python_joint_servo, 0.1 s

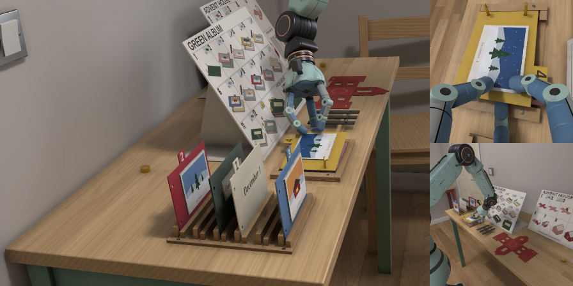R joints -10 37 106 53 52 -8, 390 243 44, -24 62 -75, 85 -24 -48, 25, tips 0 -20 147, 18 9 147, -20 11 147. Torso joints 243. Base. Camera 107 1459 503, 36 -86 -35, -93 -35 -11
arm.servo_j([-0.177, 0.644, 1.851, 0.929, 0.909, -0.147])
arm.gripper.move(0.025)
arm.move_thumb(0.000, -0.020, 0.147)
arm.move_index(0.018, 0.009, 0.147)
arm.move_middle(-0.020, 0.011, 0.147)
torso.move(0.243)
base.move(0.000, 0.000, 0.000)

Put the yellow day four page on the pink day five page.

arm.servo_j([-0.176, 0.626, 1.858, 0.880, 0.888, -0.102])
arm.move_index(0.017, 0.010, 0.147)
arm.move_middle(-0.019, 0.011, 0.147)
